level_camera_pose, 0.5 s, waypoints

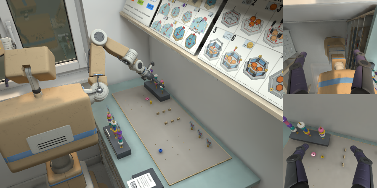R 58 802 1333, 52 76 40, 61 0 -79, 117, tips 0 -68 146, 0 66 147. L -758 681 1202, 0 100 0, 91 0 42, 126, tips 0 75 146, 0 -74 147. Base. Camera 1001, -3 56 83, 100 5 0
R515701583552576540561500421117t500500500i500500500 L311670551500600500591500542126t500500500i500500500 B500500500

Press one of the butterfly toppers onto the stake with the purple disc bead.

R518702576568569523532500405083t500514500i500477500 L310670551
